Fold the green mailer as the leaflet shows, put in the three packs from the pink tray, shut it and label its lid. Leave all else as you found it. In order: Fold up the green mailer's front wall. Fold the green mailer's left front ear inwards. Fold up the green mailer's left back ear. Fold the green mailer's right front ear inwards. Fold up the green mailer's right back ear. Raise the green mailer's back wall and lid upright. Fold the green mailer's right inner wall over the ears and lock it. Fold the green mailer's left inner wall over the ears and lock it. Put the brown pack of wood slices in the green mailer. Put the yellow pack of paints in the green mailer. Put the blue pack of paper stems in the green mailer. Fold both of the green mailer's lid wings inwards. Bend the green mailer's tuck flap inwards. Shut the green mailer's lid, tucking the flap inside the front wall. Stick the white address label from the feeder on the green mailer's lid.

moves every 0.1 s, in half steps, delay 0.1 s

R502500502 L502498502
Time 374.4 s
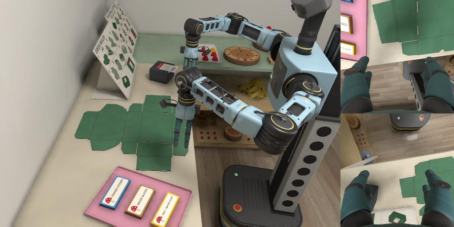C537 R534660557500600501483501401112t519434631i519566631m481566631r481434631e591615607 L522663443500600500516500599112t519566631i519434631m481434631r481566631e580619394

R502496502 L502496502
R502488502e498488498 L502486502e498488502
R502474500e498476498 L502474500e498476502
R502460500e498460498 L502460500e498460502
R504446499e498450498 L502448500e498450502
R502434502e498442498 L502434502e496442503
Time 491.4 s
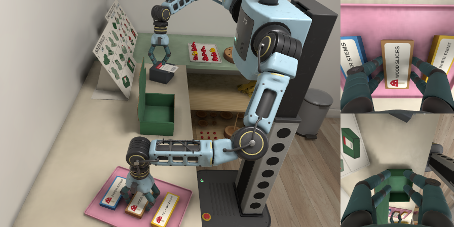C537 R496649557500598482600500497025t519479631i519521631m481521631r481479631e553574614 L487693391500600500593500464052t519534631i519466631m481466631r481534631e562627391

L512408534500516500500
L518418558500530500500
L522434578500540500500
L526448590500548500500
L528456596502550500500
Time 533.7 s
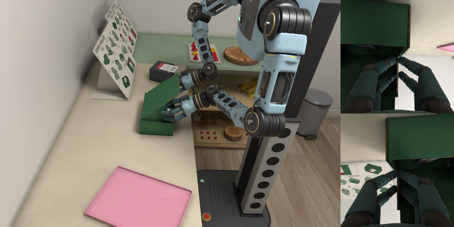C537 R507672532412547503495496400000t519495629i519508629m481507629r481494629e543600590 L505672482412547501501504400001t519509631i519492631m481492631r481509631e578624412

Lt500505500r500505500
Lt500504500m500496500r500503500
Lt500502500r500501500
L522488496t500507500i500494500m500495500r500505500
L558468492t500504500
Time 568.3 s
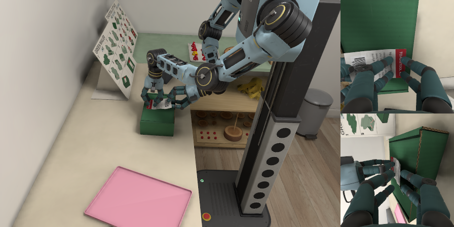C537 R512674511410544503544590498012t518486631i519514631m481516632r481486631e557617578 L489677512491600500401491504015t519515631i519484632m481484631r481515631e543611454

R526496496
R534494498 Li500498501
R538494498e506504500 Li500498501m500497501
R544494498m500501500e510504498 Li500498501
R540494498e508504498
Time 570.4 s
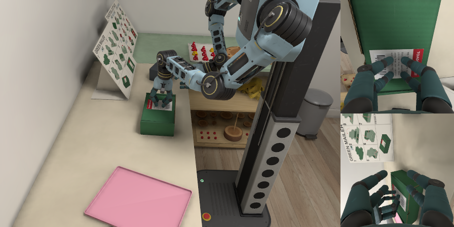C537 R522668548413550503550587497039t518472631i519528631m481528631r481472631e565596608 L499678511490599500401490505014t519515631i519485630m481485630r481515631e548617448

L500506498m500499501
hold
Li500498501
Li500498502m500498502
L500504498i500497502m500497502
L500490498
L506478498
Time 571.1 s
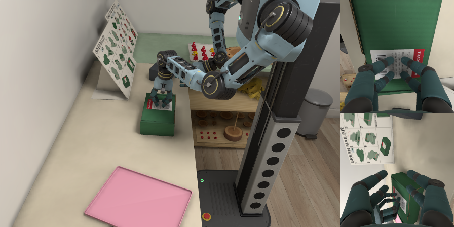C537 R522668550413550504550587497039t518472631i519528631m481528631r481472631e566594609 L500678511490600500401490505012t519515631i519486631m481486631r481515631e548616449

L536470496i500497501
L568474494i500500499m500500499
L568494494i500501499m500501499
L544514494
L516528498
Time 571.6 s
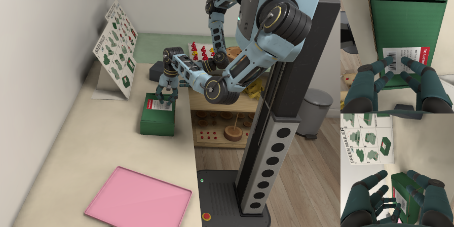C537 R522668550413550504550587497039t518472631i519528631m481528631r481472631e566594609 L507674511490599500401490505014t519515631i519484631m481484631r481515631e552619445

L502530498
L500522500
hold
hold
L502506498
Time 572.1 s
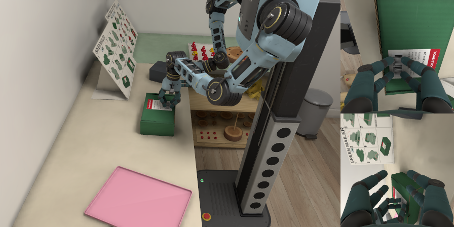C537 R522668550413550504550587497039t518472631i519528631m481528631r481472631e566594609 L509678511490599500401490505013t519515631i519486631m481486630r481515631e553620445

hold
Lm500498501
Li500498501
hold
Li500498502m500497502
Li500497502
hold
Lm500496502
hold
Li500496502
L500494498
L500472498m500495501
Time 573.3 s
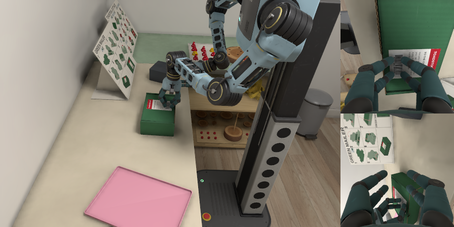C537 R522668550413550504550587497039t518472631i519528631m481528631r481472631e566594609 L509678511490600500401490505013t519515631i519486631m481486631r481515631e553620445

L498442484t500508500i500487501m500486501r500508500
L492416458i500491499m500491499
L488408430t500510500i500491499m500492499r500511500
L484414408t500507500i500495499m500495499r500508500
L483430394m500497500
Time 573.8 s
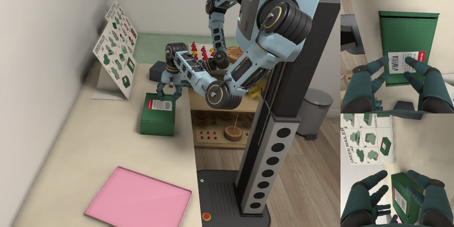C537 R522668550413550504550587497039t518472631i519528631m481528631r481472631e566594609 L507665504490599501401490505034t519525631i519474632m481474631r481524631e552620440

L485446382e506500416
L485458374t500501500e514498412
L487462370
L487464368
L487464366
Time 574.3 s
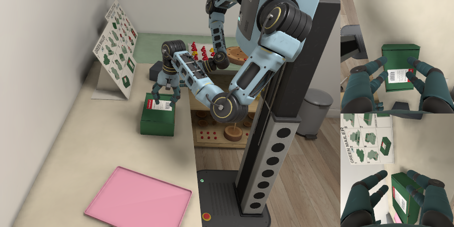C537 R522668550413550504550587497039t518472631i519528631m481528631r481472631e566594609 L504655480490599501401490505040t519528631i519472631m481472631r481528631e553620422

L489470390
L494482430
hold
hold
hold
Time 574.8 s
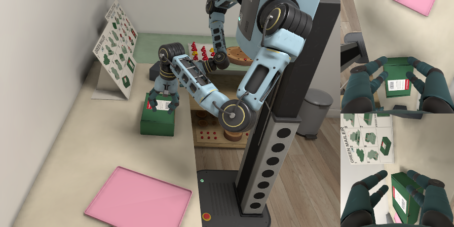C537 R522668550413550504550587498039t518472631i519528631m481528631r481472631e566594609 L502650464490599501401490505040t519528631i519472631m481472631r481528631e556617408

hold
R504470520t500495500i500505500m500505500r500495500 L502498498
R508440542
R510416562
R512414564t500498500
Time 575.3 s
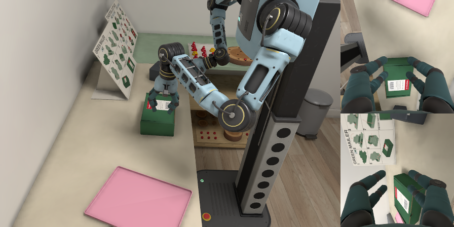C537 R522662554414550504550586498047t518468631i519531631m481532631r481468631e568591611 L502650463490599500401490505040t519528631i519472631m481472631r481528631e556616408

R510438546
R506464524
hold
hold
hold
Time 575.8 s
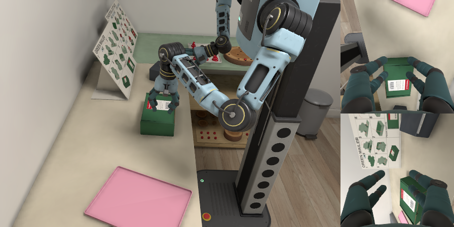C537 R523653561414550504550587498049t518467631i519532631m481533631r481467631e575577618 L502650464490599500401490505040t519528631i519472631m481472631r481528631e556616408

hold
hold
hold
R504500500
hold
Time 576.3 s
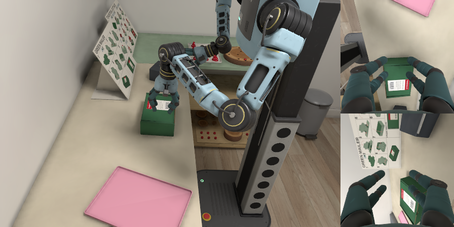C537 R524653561413550504550587497049t518467631i519532631m481533631r481467631e575577618 L502650464490599500401490505040t519528631i519472631m481472631r481528631e556616408

hold
hold
hold
hold
hold
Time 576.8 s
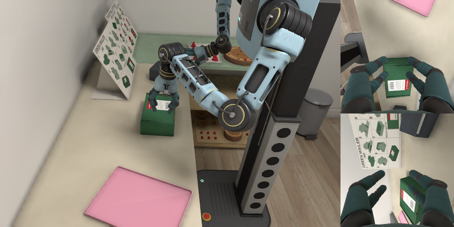C537 R524653562413550504550587497049t518467631i519532631m481533631r481467631e575577618 L502650464490599500401490505040t519528631i519472631m481472631r481528631e556616408

done
